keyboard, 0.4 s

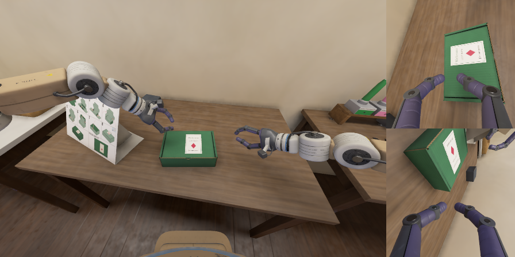R 193 406 370, -65 47 60, -34 -88 33, 13, tips 0 -15 146, 0 14 147. L -96 371 410, 58 76 27, 2 32 -95, 21, tips 0 19 146, 0 -18 147. Base. Head 0 44. Camera 560, 0 70 72, 100 0 0

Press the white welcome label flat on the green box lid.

L> a10 r6 w5
